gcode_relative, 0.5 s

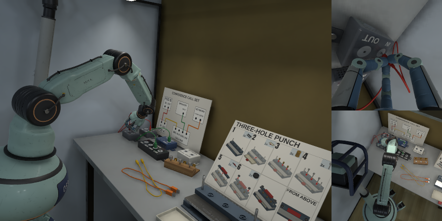R 324 575 67, -34 64 -69, -38 58 72, 1, tips 0 -5 141, 10 4 143, -10 4 143. Base. Camera 242 -911 539, 19 95 -23, 98 -18 7

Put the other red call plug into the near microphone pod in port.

G91 G1 X-0.2 Y0.9 Z-6.7 A0.0 B0.0 C0.0 S0.0
